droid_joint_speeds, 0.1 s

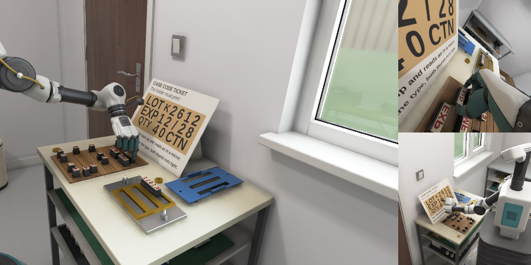R joints 31 7 43 -31 -84 108, 480 -405 36, 0 0 -100, -27 -96 0, 28, tips 15 16 124, 15 74 125, 6 44 71, -10 40 63, -21 39 57. Torso joints 461. Base. Camera -153 -1079 458, 80 50 -33, 55 -83 11

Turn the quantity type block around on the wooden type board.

[0.00, 0.00, 0.00, 0.00, 0.00, 0.00, 0.86, 0.000, 0.000, 0.000, 0.000, 0.000, 0.000, 0.000, 0.000, 0.000, 0.000, 0.000, 0.000, 0.000, 0.010, -0.008, 0.000, 0.000, 0.000, 0.00]
